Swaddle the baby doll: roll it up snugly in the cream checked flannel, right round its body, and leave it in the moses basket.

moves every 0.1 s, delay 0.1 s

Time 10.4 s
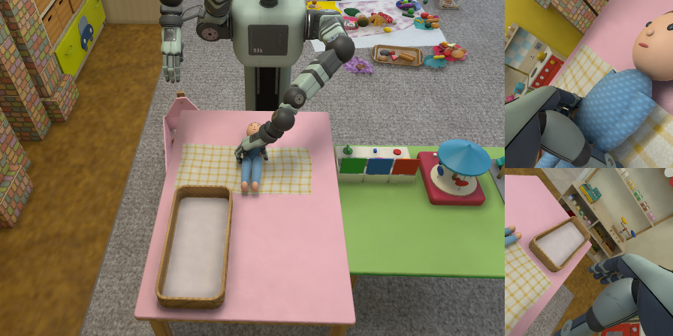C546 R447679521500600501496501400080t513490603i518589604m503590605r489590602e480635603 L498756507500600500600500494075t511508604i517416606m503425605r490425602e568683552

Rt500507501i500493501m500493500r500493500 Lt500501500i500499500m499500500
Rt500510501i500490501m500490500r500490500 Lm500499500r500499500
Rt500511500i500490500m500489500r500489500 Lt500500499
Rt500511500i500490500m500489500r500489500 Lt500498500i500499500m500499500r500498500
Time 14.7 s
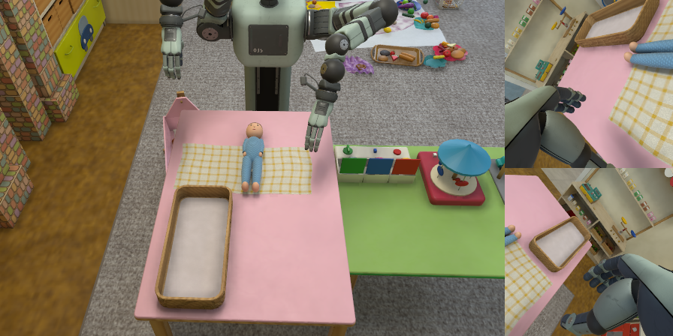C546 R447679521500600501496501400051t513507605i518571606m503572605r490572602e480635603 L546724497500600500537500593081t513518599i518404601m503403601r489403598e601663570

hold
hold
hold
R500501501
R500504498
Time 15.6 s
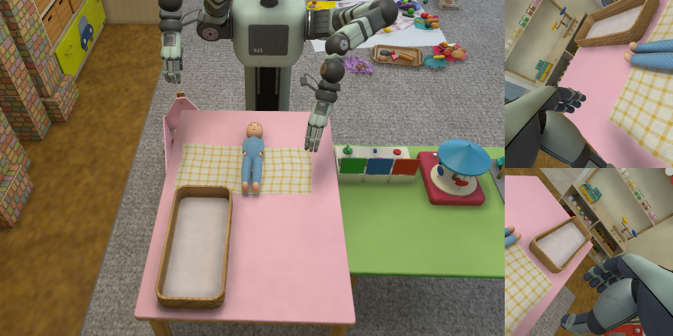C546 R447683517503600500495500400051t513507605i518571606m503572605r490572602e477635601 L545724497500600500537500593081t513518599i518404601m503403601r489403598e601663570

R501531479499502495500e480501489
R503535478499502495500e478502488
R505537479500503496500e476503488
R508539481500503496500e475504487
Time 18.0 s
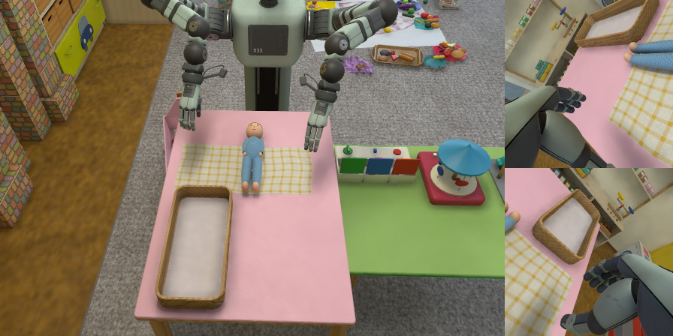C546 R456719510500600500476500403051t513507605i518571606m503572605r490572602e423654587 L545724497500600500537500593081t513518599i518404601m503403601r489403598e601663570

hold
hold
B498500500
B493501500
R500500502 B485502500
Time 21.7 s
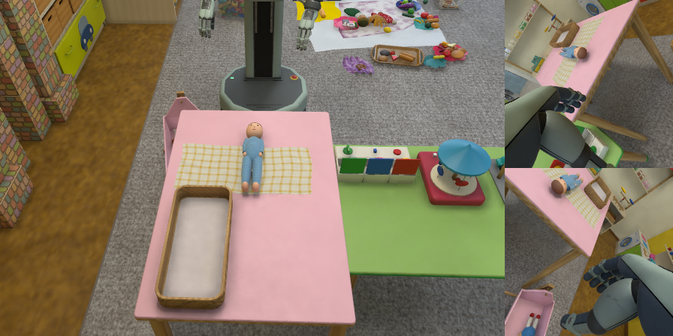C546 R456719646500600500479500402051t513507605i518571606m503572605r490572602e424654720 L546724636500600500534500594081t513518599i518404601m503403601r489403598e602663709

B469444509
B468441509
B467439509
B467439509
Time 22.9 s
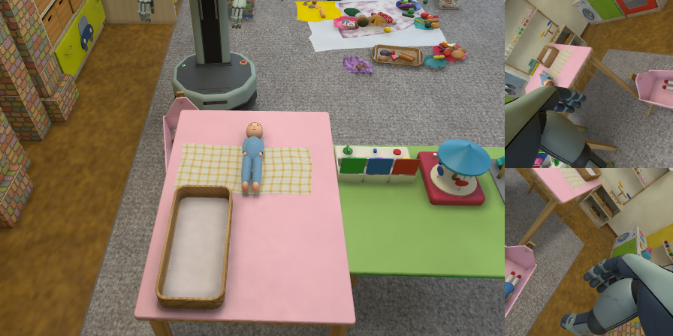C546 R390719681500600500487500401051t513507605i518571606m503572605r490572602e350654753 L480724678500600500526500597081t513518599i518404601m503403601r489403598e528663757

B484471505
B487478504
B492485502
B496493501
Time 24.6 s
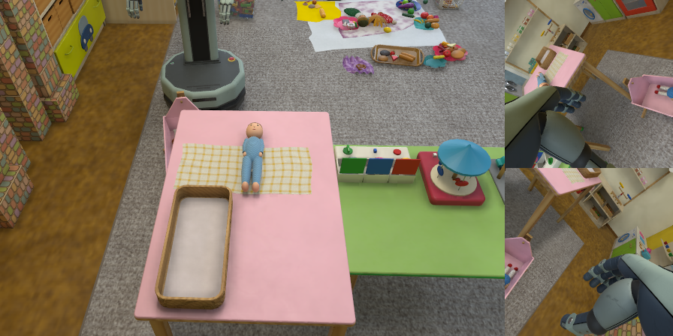C546 R381719684500600500491500400051t513507605i518571606m503572605r490572602e336654754 L471724685499600500522500598081t513518599i518404601m503403601r489403598e514663765

B502469525
B502463530
B503457534
B503452538
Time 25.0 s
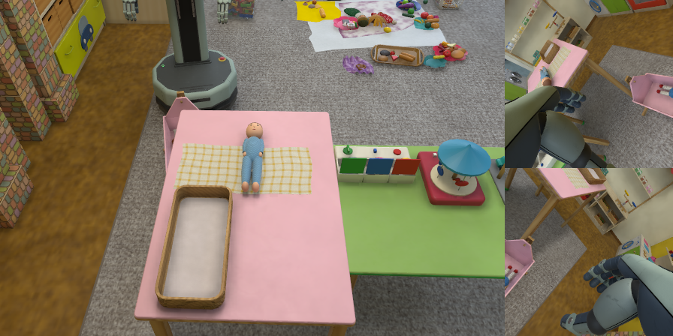C546 R378719679500600500499500400051t513507605i518571606m503572605r490572602e330654747 L468724687499600500515500599081t513518599i518404601m503403601r489403598e507663769

B504448542
B504443546
B505439549
B505437550
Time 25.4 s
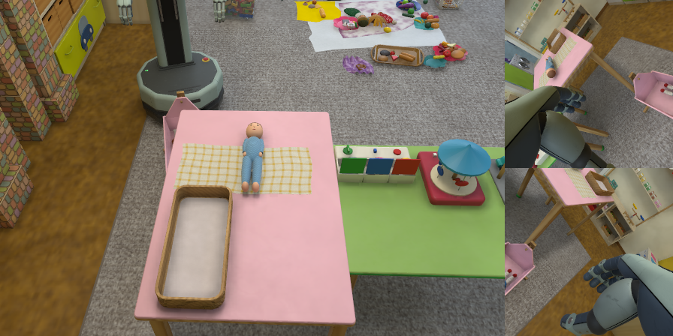C546 R374719668500600500514500401051t513507605i518571606m503572605r490572602e315654727 L462724690500600500500500600081t513518599i518404601m503403601r489403598e486663778

B505434553
B505431555
B506429557
B507430557
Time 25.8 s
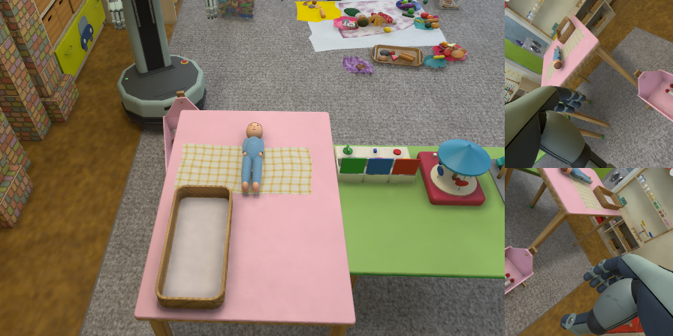C546 R368718659501600499528499404051t513507605i518571606m503572605r490572602e307654710 L452722693501600499485501599081t513518599i518404601m503403601r489403598e470663782

B507429558
B506428558
B505428557
B505431555
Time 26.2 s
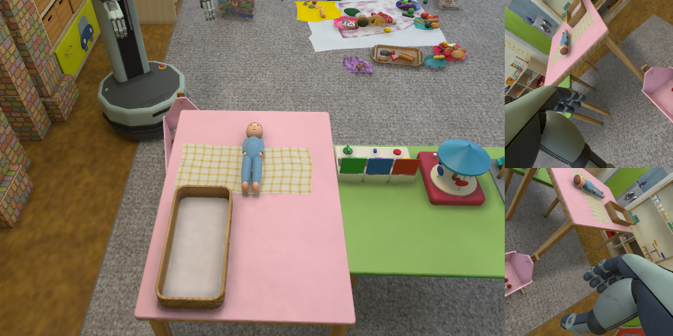C546 R370719642500600500546500411051t513507605i518571606m503572605r490572602e299653679 L445724692500600500466500594081t513518599i518404601m503403601r489403598e440664784

B506434554
B506435553
B505439550
B505442546
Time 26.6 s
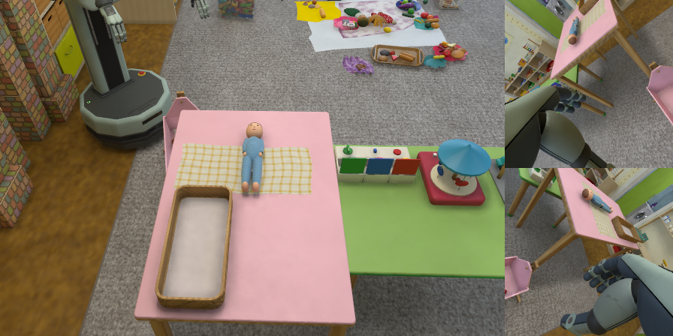C546 R372718634500600499559499419051t513507605i518571606m503572605r490572602e297653661 L440724694500600499453501588081t513518599i518404601m503403601r489403598e424664783

B504444544
B504449540
B503454537
B503459533
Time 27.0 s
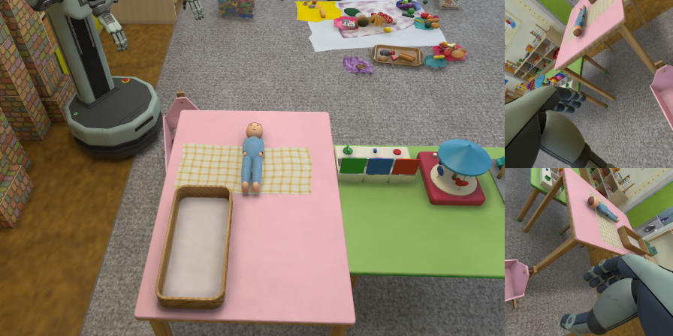C546 R374719622500600500568500427051t513507605i518571606m503572605r490572602e296653640 L433724690500600500442500582081t513518599i518404601m503403601r489403598e406664778

B502465528
B501471523
B501477519
B501483514
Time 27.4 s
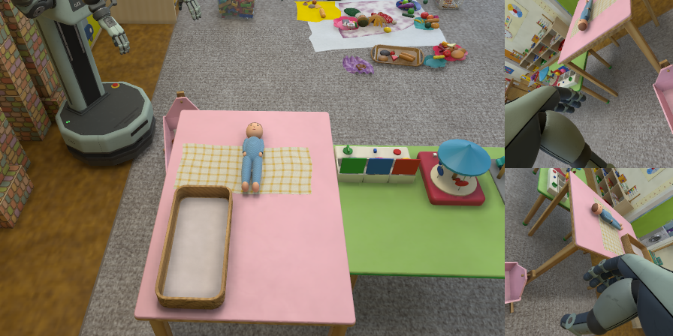C546 R376719617500600500574500433051t513507605i518571606m503572605r490572602e297653627 L430724689500600500436500577081t513518599i518404601m503403601r489403598e394664774

B500490508
hold
hold
hold
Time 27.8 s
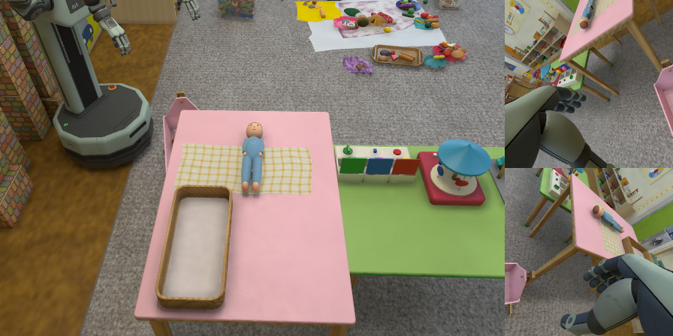C546 R377719615500600500576500434051t513507605i518571606m503572605r490572602e298653623 L429724689500600500434500575081t513518599i518404601m503403601r489403598e391664773

hold
hold
hold
hold
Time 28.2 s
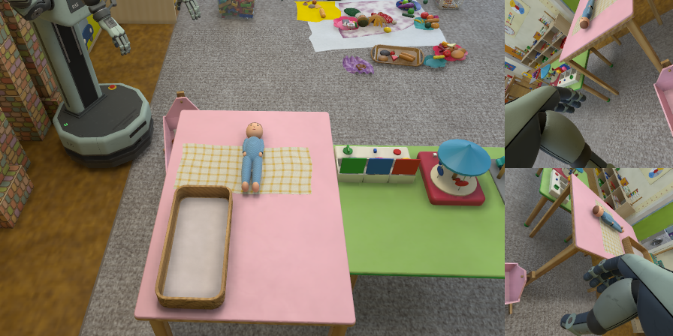C546 R377719615500600500575500434051t513507605i518571606m503572605r490572602e297653623 L429724689500600500434500575081t513518599i518404601m503403601r489403598e391664772

hold
B501499500
B502496501
B504491503
B506485504
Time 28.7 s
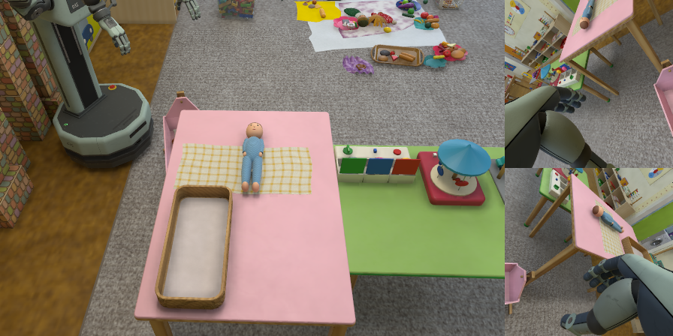C546 R377719615500600500576500435051t513507605i518571606m503572605r490572602e298653621 L429724689500600500434500575081t513518599i518404601m503403601r489403598e391664771

B509480505
B511475507
B514471508
B516466509
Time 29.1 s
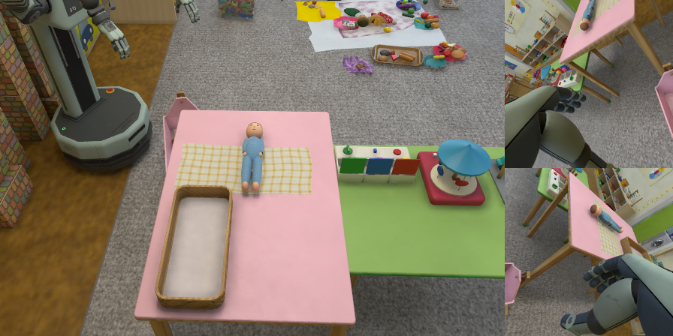C546 R378719606500600500577500436051t513507605i518571606m503572605r490572602e299654610 L429724681500600500433500574081t513518599i518404601m503403601r489403598e389664761

B517463510
B519458512
B521455513
B523450514
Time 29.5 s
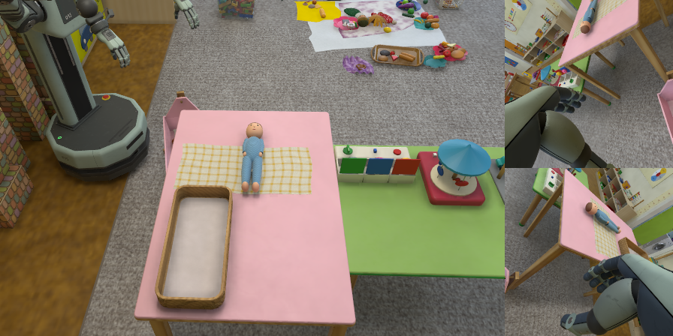C546 R380719593500600500578500438051t513507605i518571606m503572605r490572602e301653597 L429724669500600500431500572081t513518599i518404601m503403601r489403598e387664750

B524448514
B526443514
B528441517
B528441517
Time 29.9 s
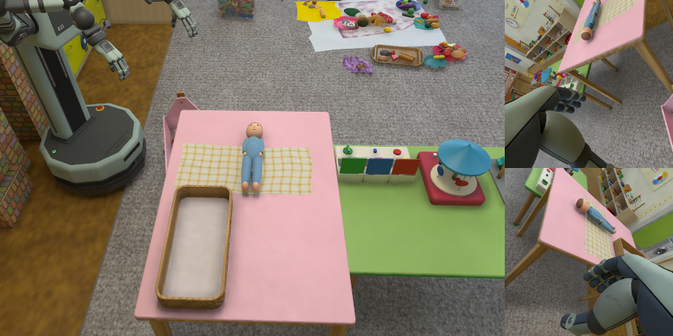C546 R384719572500600500581500442051t513507605i518571606m503572605r490572602e305653573 L430724651500600500428500569081t513518599i518404601m503403601r489403598e384664729

B529438518
B530435518
B530435518
B531434518
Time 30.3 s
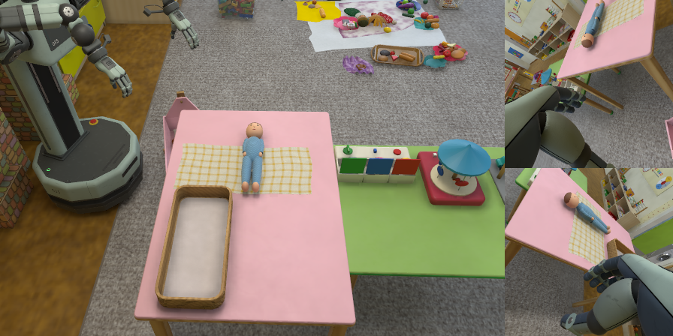C546 R391719548501600500584500446051t513507605i518571606m503572605r490572602e311653544 L432724629500600500424500565081t513518599i518404601m503403601r489403598e382664705

B532433519
B532433519
B532433519
B531433518
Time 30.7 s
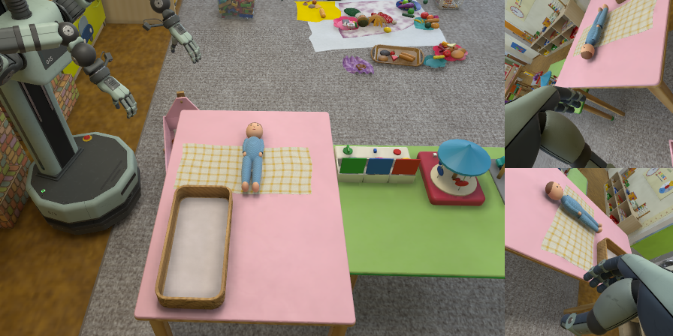C546 R399719522500600500587500451051t513507605i518571606m503572605r490572602e320653513 L436724605500600500420500561081t513518599i518404601m503403601r489403598e382664678

B531434518
B530436518
B530437519
B531439519
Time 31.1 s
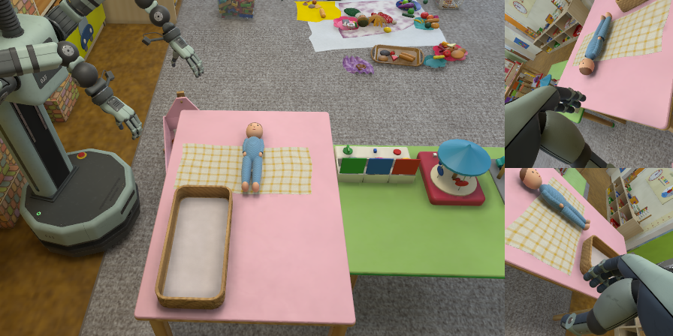C546 R408718495501600499590499456051t513507605i518571606m503572605r490572602e332654477 L440723580501600499417501556081t513518599i518404601m503403601r489403598e383664645

B530442518
B527443516
B524447514
B521450512
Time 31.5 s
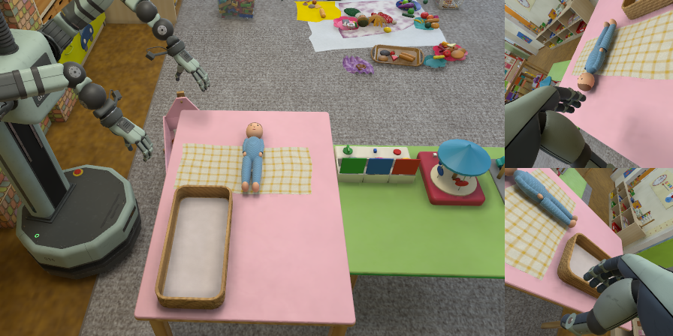C546 R420720474500600500592500460051t513507605i518571606m503572605r490572602e342655457 L447725561500600500414500552081t513518599i518404601m503403601r489403598e386664625

B519454512
B518458511
B517461511
B516465509
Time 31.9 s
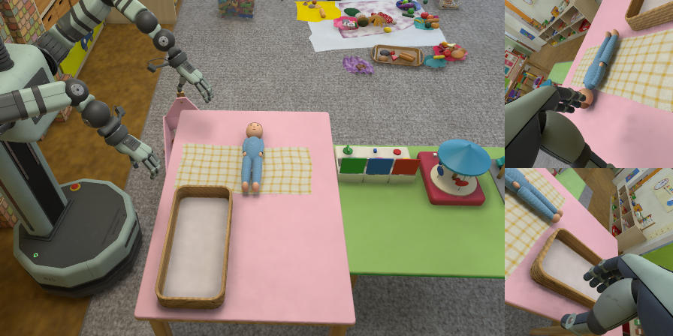C546 R427719458501600500593499464051t513507605i518571606m503572605r490572602e350655437 L451724545500600500412500548081t513518599i518404601m503403601r489403598e388664607

B514470508
B512475507
B509480506
B507484505
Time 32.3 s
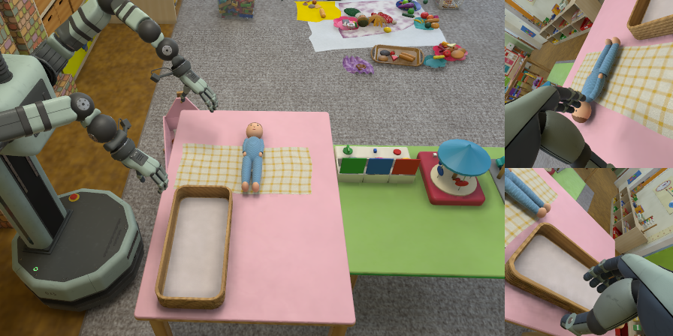C546 R433719446500600500594500466051t513507605i518571606m503572605r490572602e357655424 L455724534500600500411500546081t513518599i518404601m503403601r489403598e390664595

B505489503
B503494501
hold
hold
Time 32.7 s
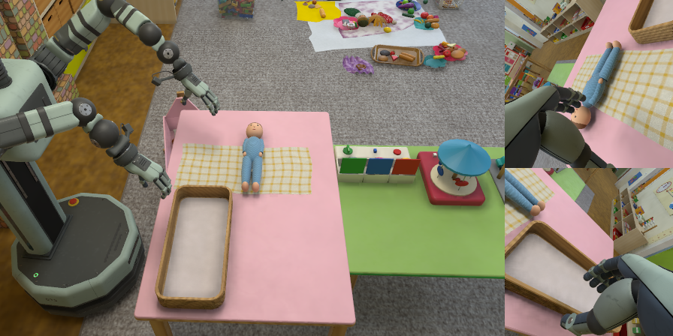C546 R435719442500600500595500467051t513507605i518571606m503572605r490572602e360655419 L456724530500600500411500545081t513518599i518404601m503403601r489403598e391664590

hold
hold
hold
hold
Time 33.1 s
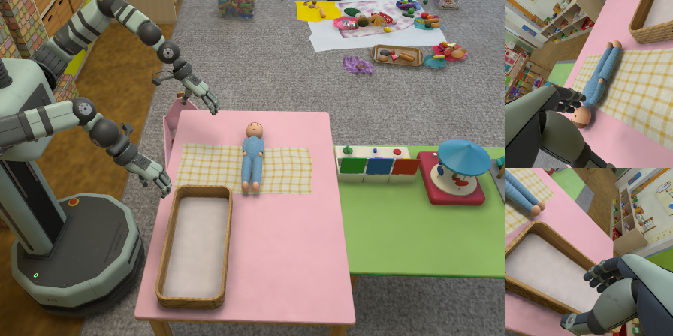C546 R435719443500600500595500467051t513507605i518571606m503572605r490572602e360655419 L456724531500600500411500545081t513518599i518404601m503403601r489403598e391664590

B505499501
B514498502
B524497504
B534496505
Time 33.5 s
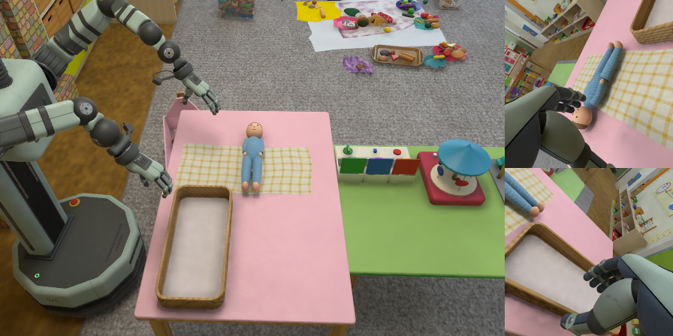C546 R437718442501600500595499468051t513507605i518571606m503572605r490572602e363655418 L458723531501600500411501545081t513518599i518404601m503403601r489403598e394664590

B542495506
B548494507
B552493508
B554493508
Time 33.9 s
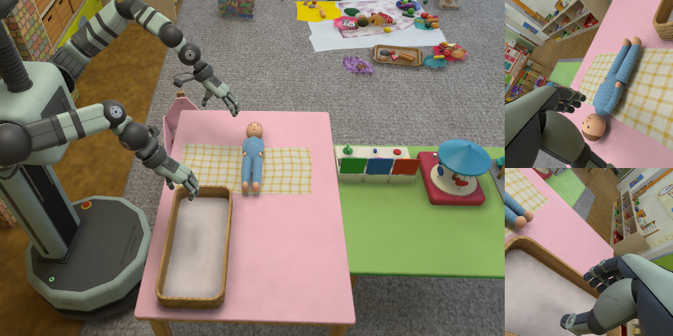C546 R456719440500600500595500469051t513507605i518571606m503572605r490572602e381655415 L475724529500600500410500543081t513518599i518404601m503403601r489403598e409664587

B554493508
B550494508
B546494507
B542495504
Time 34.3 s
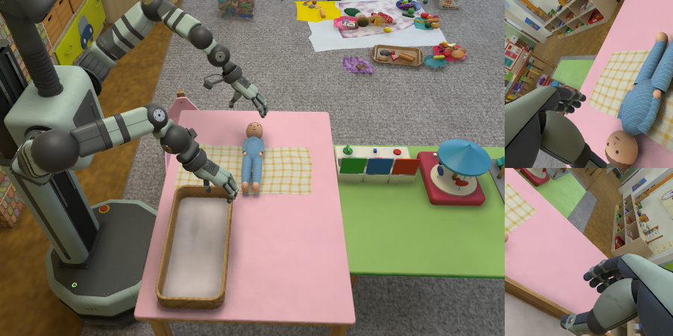C546 R482720438500600500596500472051t513507605i518571606m503572605r490572602e406655411 L498725527500600500409500541081t513518599i518404601m503403601r489403598e429664584

B535497506
B523498504
B510498502
hold
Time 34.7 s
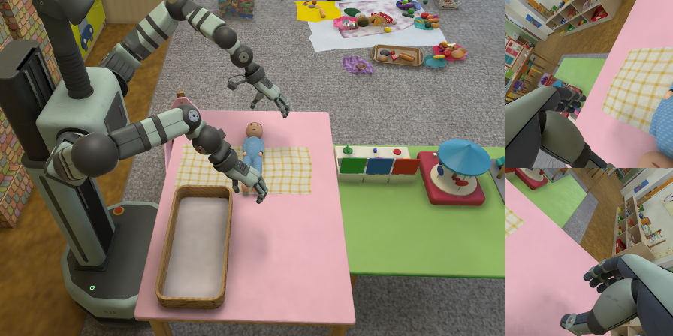C546 R498719437500600500596500473051t513507605i518571606m503572605r490572602e420654407 L513724527500600500408500540081t513518599i518404601m503403601r489403598e442663585

hold
hold
hold
hold
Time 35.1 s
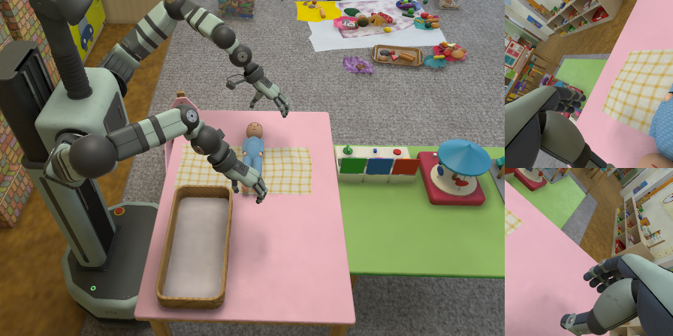C546 R497719437500600500596500473051t513507605i518571606m503572605r490572602e420654407 L512724527500600500408500540081t513518599i518404601m503403601r489403598e442663584

hold
hold
hold
R505505506500498500500 L502505498t500497502i500506503m500504502r500503502
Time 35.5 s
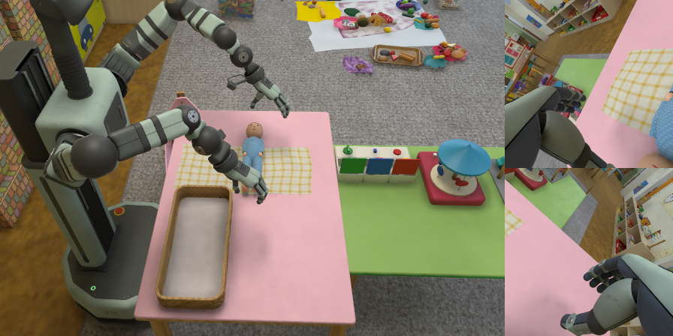C546 R497719437500600500596500473051t513507605i518571606m503572605r490572602e420654407 L513724526500600500408500540081t513518599i518404601m503403601r489403598e442663584

R512511513500495500500 L506510494t500493504i500509504m500507504r500507504
R520517520500492500500 L512517490t500490504i500511504m500510503r500510503
R526520525500489500500 L515521487t500489503i500511502m500511502r500511502
R529523529500488499500 L518525485t500488502i500508501m500511501r500511501
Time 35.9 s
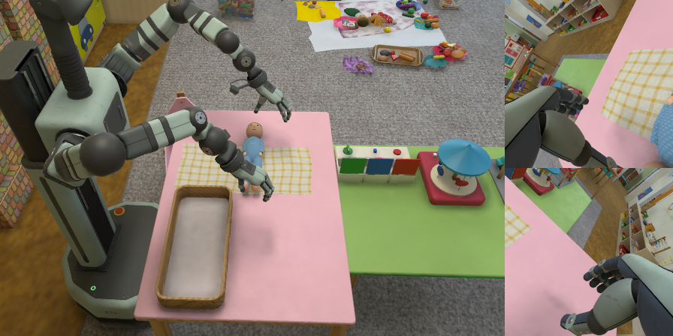C546 R503723442500600500598500480051t513507605i518571606m503572605r490572602e425656411 L516728524500600500408500540081t513512602i517412604m503410605r489409602e445665581

R530525531500487499500 L521527485t500493501i500508500m500511500r500511500
R530525532500487500500 L524527487i500506500m500511500r500511500
R530524531500488500500 L526525490500499499500i500506500m500505500r500505500
R530524531500487499500 L528523494t500499500i500506500m500505500r500505500
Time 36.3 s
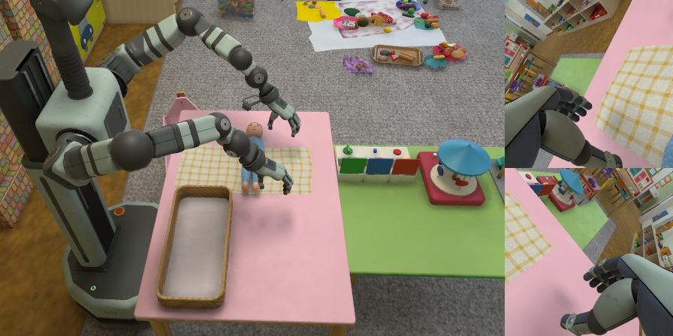C546 R516733455500600500600500499051t513507605i518571606m503572605r490572602e437662420 L525739518499600500408500540066t513502604i517423605m503423605r489423602e452671571

R530524531501487499500 L529521496500499499500t500495500
R530524531501488499500 L525518498500499499500r500502500
R529524530500488499500 L519516499500499499500t500495500
R524521525500489499500 L512513500500499499500t500495500
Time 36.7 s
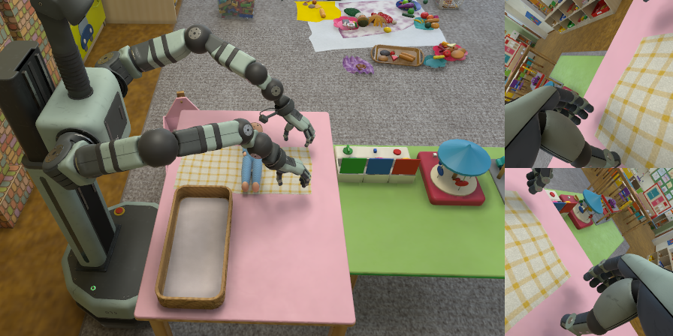C546 R530744469500600500598500518051t513507605i518571606m503572605r490572602e447673433 L538748515500600500408500538058t513498605i517428605m503428605r490428602e458680561

R518518519500491499500 L506511500i500502500m500501500
R511516511500495499500 L502511500t500490500i500506500m500503500
R505515506 L500512500t500499500i501500500m500501500
R501514502 L499512500i500498500m500499500
